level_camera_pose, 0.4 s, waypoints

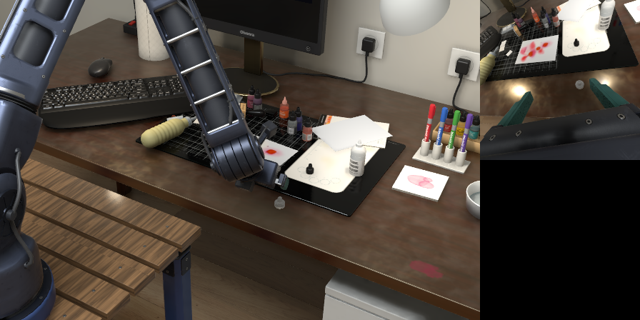R 46 815 1215, 20 68 71, 93 10 -36, 110. Camera 1658, 0 54 84, 100 -1 0
R512704554520568571593510464110

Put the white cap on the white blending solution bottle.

R518703545534566567589500455110
